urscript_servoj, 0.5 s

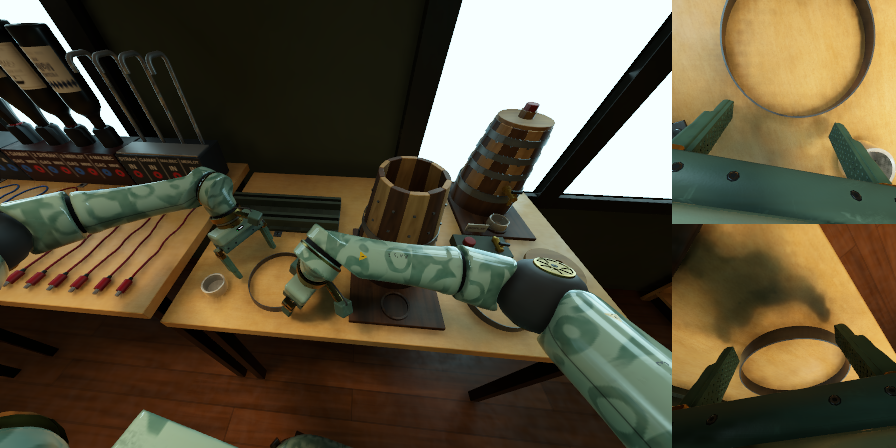R joints 82 -3 -92 91 -144 87 1, 417 155 36, 11 29 -95, -94 35 -1, 104. L joints 80 64 -84 98 -108 88 74, 475 314 33, -10 -30 -95, -94 34 0, 104. Torso joints 238. Base. Head 15 45. Camera 189 21 514, 68 18 -71, 25 -97 0
servoj([1.4287, -0.0562, -1.6053, 1.5797, -2.5122, 1.5132, 0.0099]) # right
rq_move(14) # right
servoj([1.3990, 1.1205, -1.4609, 1.7028, -1.8907, 1.5276, 1.2912]) # left
rq_move(14) # left
set_torso([0.238])
set_base([0.000, 0.000, 0.0000])
set_head([0.2555, 0.7881])

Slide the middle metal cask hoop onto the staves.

servoj([1.4002, -0.0665, -1.6194, 1.5472, -2.5253, 1.4844, 0.0086]) # right
servoj([1.4013, 1.1017, -1.5025, 1.6964, -1.8805, 1.4761, 1.3201]) # left
set_torso([0.239])
set_base([0.000, 0.000, 0.0002])
